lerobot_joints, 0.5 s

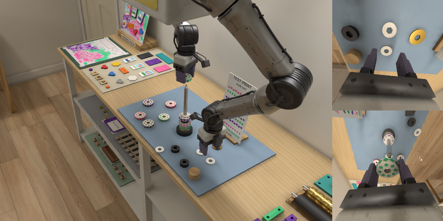R joints -47 18 -71 124 -39 -90 -43, -109 -14 1082, 0 0 -100, 94 33 0, 51. L joints -32 38 -63 98 -16 -49 -16, -81 194 872, -1 -6 -100, -100 7 0, 50. Torso joints 759. Camera 592 902 1737, -45 -68 -58, -83 55 0
{"right_j1.pos": -47.1, "right_j2.pos": 17.6, "right_j3.pos": -70.6, "right_j4.pos": 123.6, "right_j5.pos": -38.6, "right_j6.pos": -90.0, "right_j7.pos": -43.0, "right_grip.pos": 54, "left_j1.pos": -32.3, "left_j2.pos": 37.9, "left_j3.pos": -63.0, "left_j4.pos": 97.9, "left_j5.pos": -16.3, "left_j6.pos": -49.4, "left_j7.pos": -15.8, "left_grip.pos": 53, "t1.pos": 759.2}

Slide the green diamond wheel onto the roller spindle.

{"right_j1.pos": -46.6, "right_j2.pos": 15.7, "right_j3.pos": -70.9, "right_j4.pos": 122.5, "right_j5.pos": -38.8, "right_j6.pos": -90.5, "right_j7.pos": -43.5, "right_grip.pos": 52, "left_j1.pos": -32.4, "left_j2.pos": 37.6, "left_j3.pos": -62.3, "left_j4.pos": 96.7, "left_j5.pos": -17.5, "left_j6.pos": -51.5, "left_j7.pos": -15.4, "left_grip.pos": 53, "t1.pos": 759.2}
